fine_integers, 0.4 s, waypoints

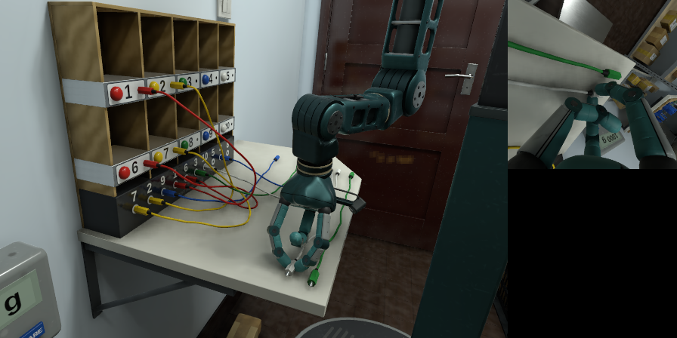R 99 333 12, -14 49 -86, -24 83 51, 21, tips 0 30 106, 12 7 150, -11 6 150. Base. Camera -150 751 353, 60 -72 -35, -76 -65 4
9887,33303,1229,4106,-29332,-8066,2056,0,2990,10593,1178,680,15046,-1060,612,15023,0,0,0

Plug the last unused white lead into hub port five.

10453,32248,5796,4199,-28196,-8926,1806,0,2981,10600,-907,-511,13580,1021,-577,13552,11,0,-1
